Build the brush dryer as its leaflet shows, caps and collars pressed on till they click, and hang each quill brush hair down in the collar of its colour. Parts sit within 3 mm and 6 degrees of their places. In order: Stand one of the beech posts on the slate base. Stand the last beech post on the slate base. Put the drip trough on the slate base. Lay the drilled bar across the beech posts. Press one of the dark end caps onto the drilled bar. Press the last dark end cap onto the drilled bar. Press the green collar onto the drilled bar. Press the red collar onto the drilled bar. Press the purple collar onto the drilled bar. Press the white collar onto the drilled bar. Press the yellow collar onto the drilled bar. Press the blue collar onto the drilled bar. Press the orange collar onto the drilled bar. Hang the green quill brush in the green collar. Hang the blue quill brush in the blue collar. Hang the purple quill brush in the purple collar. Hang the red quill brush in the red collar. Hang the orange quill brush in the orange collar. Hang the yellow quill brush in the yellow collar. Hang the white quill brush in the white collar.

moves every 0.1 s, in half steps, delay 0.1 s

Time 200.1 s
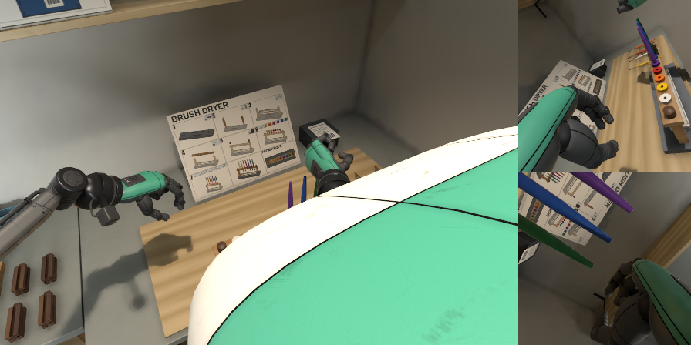C541 R541609394564509576424498565011t517529606i518565608m506543574r490540566l479539560e610615327 L444628366524596513434525429022t515472624i524435625m507435625r490460566l479461560e407574263

R555496543481534513500
R554496541482534516500
R552496540483534517500
R550496539483534517500e475494519
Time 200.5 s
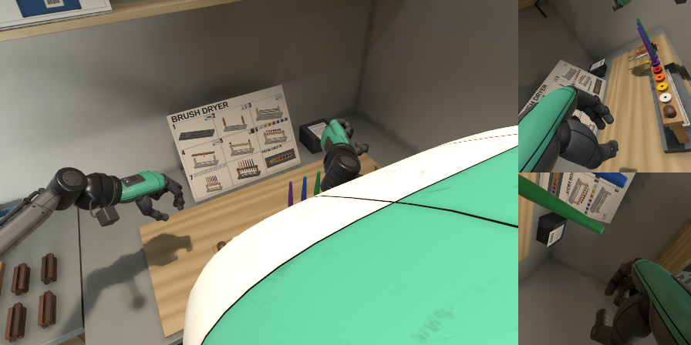C541 R553609402579525556441502581011t517529606i518565608m506543574r490540566l479539560e606615330 L444628367524596513434525429022t515472624i524435625m507435625r490460566l479461560e407574263

R548494538485534517500
R549494536485534517500
R549496536487532518500
R547496535489532519500
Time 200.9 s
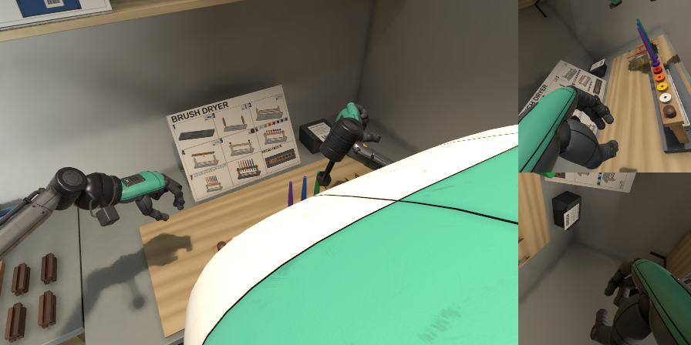C541 R564609409586540532462506593011t517529606i518565608m506543574r490540566l479539560e601614334 L444628366524596513434525429022t515472624i524435625m507435625r490460566l479461560e407574263

R547496535490532522500
R546502535490534522500
R544512534492534521500
R539524529494534522500
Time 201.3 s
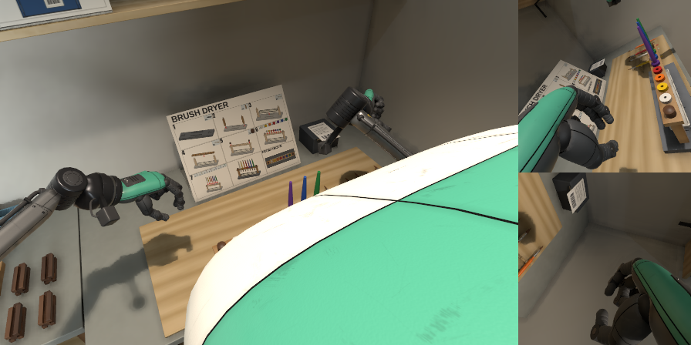C541 R574609416584554508484510598011t517529606i518565608m506543574r490540566l479539560e595612338 L444628366524596513434525429022t515472624i524435625m507435625r490460566l479461560e407574263

R535532525496532522500
R530536521496532522500
R525542518499532522500
R521544516501534522500
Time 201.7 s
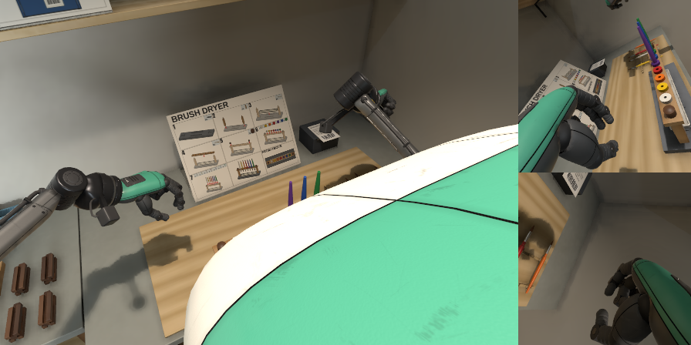C541 R581616420573566486506513599011t517529606i518565608m506543574r490540566l479539560e590611340 L444628367524596513434525429022t515472624i524435625m507435625r490460566l479461560e407574263

R520548514501532522500
R518548513502532523500
R517548510502532523500
R514548509505534522500
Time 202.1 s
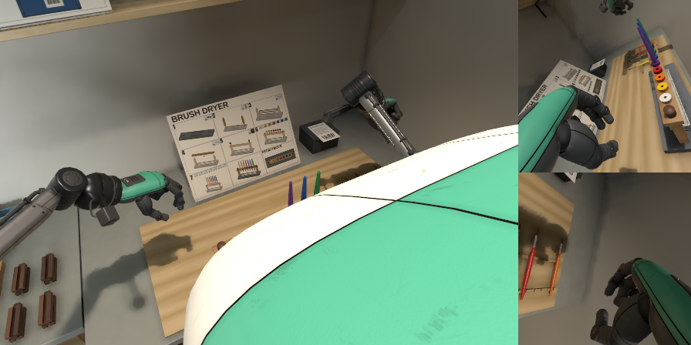C541 R584626423557577471527516595011t517529606i518565608m506543574r490540566l479539560e585611342 L444628367524596513434525429022t515472624i524435625m507435625r490460566l479461560e407574263

R514550507505534522500
R513552506508534521500
R513552506510532522500
R511554505510532520500
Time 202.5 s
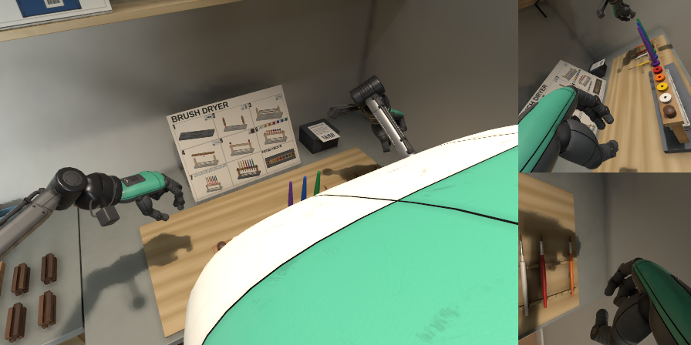C541 R586637424535586462547519586011t517529606i518565608m506543574r490540566l479539560e582610342 L444628367524596513434525429022t515472624i524435625m507435625r490460566l479461560e407574263

R510556502510534520500
R510558502513534519500
R511558501513534519500
R509560500514534518500
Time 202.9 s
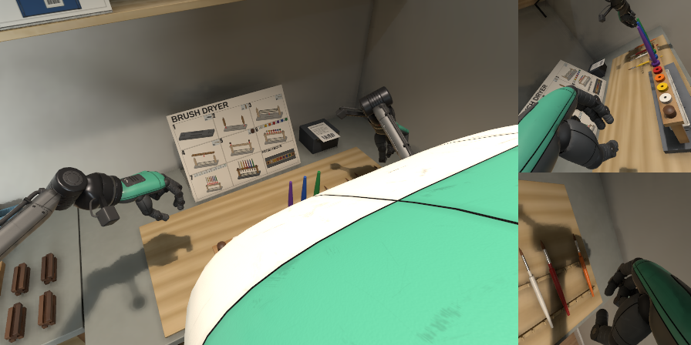C541 R588649425513592463563521575011t517529606i518565608m506543574r490540566l479539560e581612341 L444628367524596513434525429022t515472624i524435625m507435625r490460566l479461560e407574263

R507562499517534517500
R507566499517532517500
R507568499517532515500
R505572498518534513500
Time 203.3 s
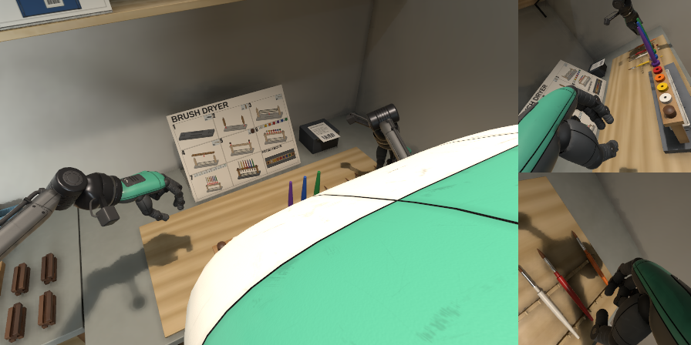C541 R588662425493596472576523560011t517529606i518565608m506543574r490540566l479539560e581617338 L444628367524596513434525429022t515472624i524435625m507435625r490460566l479461560e407574263

R504576497518532513500
R504568497515526509500
R504554497513518506500
R501530498
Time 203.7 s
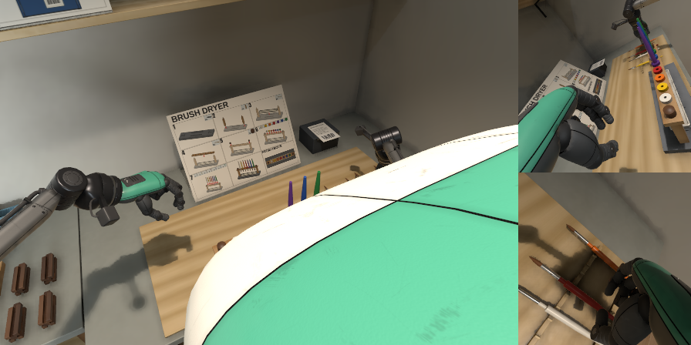C541 R589677425480597487586524545011t517529606i518565608m506543574r490540566l479539560e580622334 L444628367524596512434525429022t515472624i524435625m507435625r490460566l479461560e407574263

R499512497
R500500500500500500500
hold
hold
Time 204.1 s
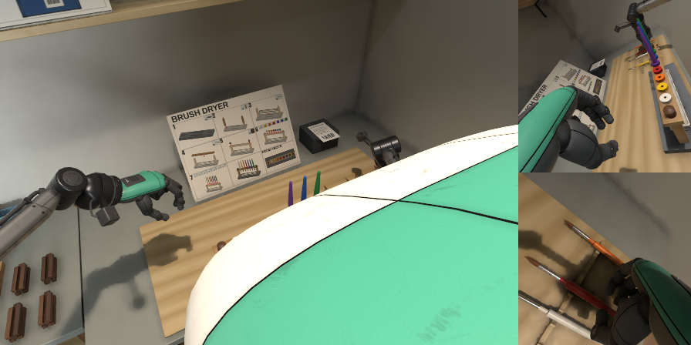C541 R589681425479597490587523543011t517529606i518565608m506543574r490540566l479539560e580623333 L444628366524596513434525429022t515472624i524435625m507435625r490460566l479461560e407574263

R498512499501504498500
R497526501504506497500
R497532501
R500526500
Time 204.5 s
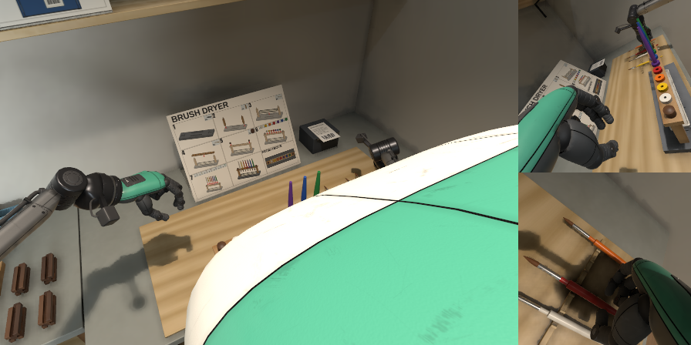C541 R589684425479597492588522541011t517529606i518565608m506543574r490540566l479539560e580623333 L444628366524596513434525429022t515472624i524435625m507435625r490460566l479461560e407574263

R500516500
hold
hold
hold
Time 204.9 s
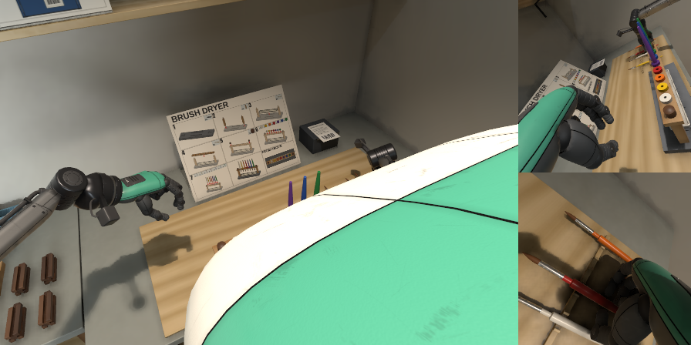C541 R589687425479598492589522541011t517529606i518565608m506543574r490540566l479539560e579623334 L444628367524596512434525429022t515472624i524435625m507435625r490460566l479461560e407574263

Rt500505500i500495500
hold
Ri500495500
Rt500502500i500495500
Ri501495500
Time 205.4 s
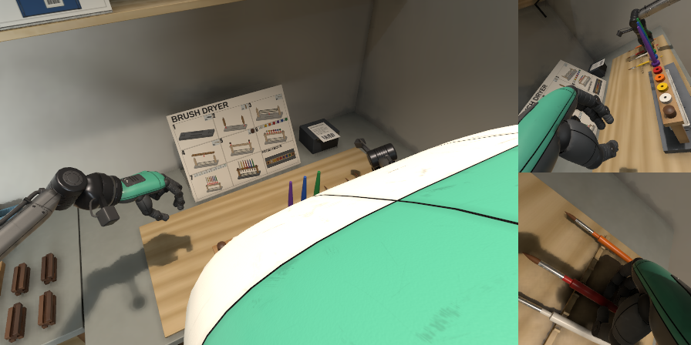C541 R589687425479598492589522541004t517533606i518561608m506543574r490540566l479539560e579623334 L444628367524596512434525429022t515472624i524435625m507435625r490460566l479461560e407574263

Rt500502500i501495500
Rt500499499i500499499
Rt500502498i500498498m500500498r500500498l500501498
Rt501503497i501497497m500500497r500500497l501500497
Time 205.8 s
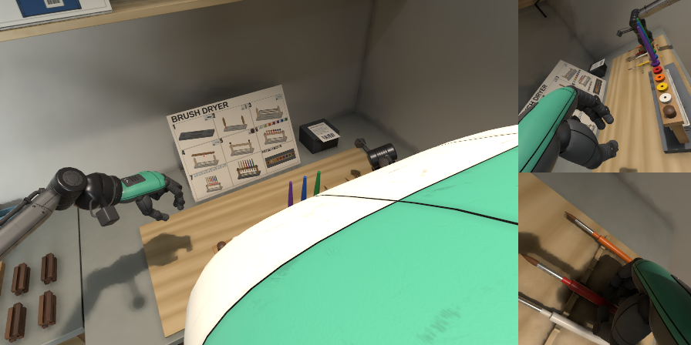C541 R589687425479598492589522541002t517533607i519557608m506543574r490540566l479539560e579623334 L444628366524596513434525429022t515472624i524435625m507435625r490460566l479461560e407574263

Rm500500497l501501497
R501494498t501504499i501496499m500500497r500500497l501501497
R501488498m500500497r500500497
R500482500m500500497l500500498
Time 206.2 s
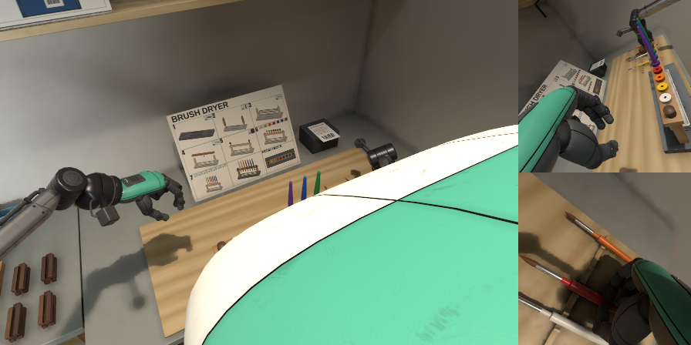C541 R589687425479598492589522541000t518535605i519557607m507543571r490540563l479540556e579623333 L444628367524596512434525429022t515472624i524435625m507435625r490460566l479461560e407574263

R500480500t500504499i500495498m500500497r500500497l500500498
R500482500
Rt500505498m500500497r500501497l500501498
hold
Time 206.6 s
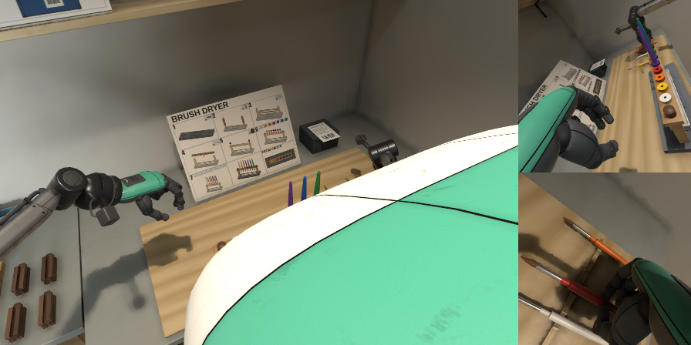C541 R589684425479598492589522541000t518534606i519556608m507543567r490540559l479540554e580623333 L444628366524596512434525429022t515472624i524435625m507435625r490460566l479461560e407574263

Rm500500497l500501498
Rm500501498r499501498
R497484507496496498500
R490456517491486496500
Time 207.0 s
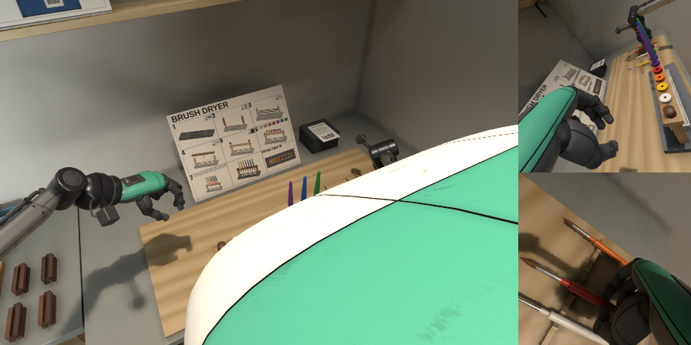C541 R589683425479598492589522541000t517535606i518556608m507544564r490541557l478541552e580623333 L444628367524596512434525429022t515472624i524435625m507435625r490460566l479461560e407574263

R483430527487478494500
R477418531483472490500
R473416529482468487500
R469418528482466487500
